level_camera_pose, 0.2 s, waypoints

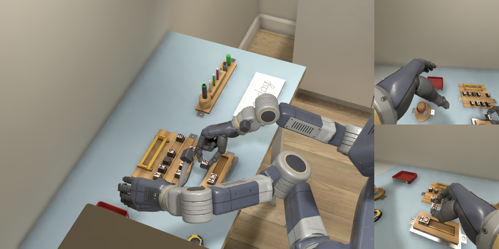R -38 1457 1078, -34 81 -48, -90 -13 43, 4, tips 15 33 124, 16 61 125, 7 43 67, -10 40 59, -21 39 54. L -172 1254 861, -6 77 64, 99 13 -6, 96, tips 15 12 123, 21 -106 124, 4 -106 125, -13 -107 122, -28 -104 102. Camera 1545, -5 77 64, 100 6 0
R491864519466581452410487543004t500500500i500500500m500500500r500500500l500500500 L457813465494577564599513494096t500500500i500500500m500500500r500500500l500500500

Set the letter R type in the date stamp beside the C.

R498869518464581453411485543000t501509497i501491497m500500497r500501497l500501498 L457814465494577564599513494096
